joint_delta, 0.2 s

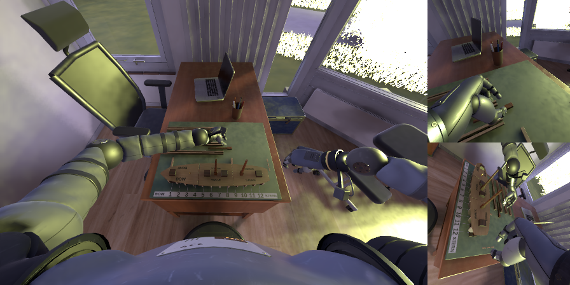R joints 106 96 -132 131 78 -34 -26, 373 -305 218, 13 -8 -99, 54 84 0, 10, tips 15 29 125, 15 64 126, 6 43 74, -10 40 66, -22 39 60. L joints 59 21 -91 83 27 -36 94, 579 -58 116, -4 -52 -86, -100 7 1, 10, tips 15 -29 124, 15 -64 125, 6 -43 75, -10 -41 66, -21 -39 60. Torso joints 774. Base. Head 0 54. Camera 134 1 735, 58 0 -82, 0 -100 0

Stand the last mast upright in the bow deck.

R518539562440665411416500t500499500i500500500m500500500r500500499l500500500 L451445528416438522530499t500500500i500499500m500500500l500500500 B500500500
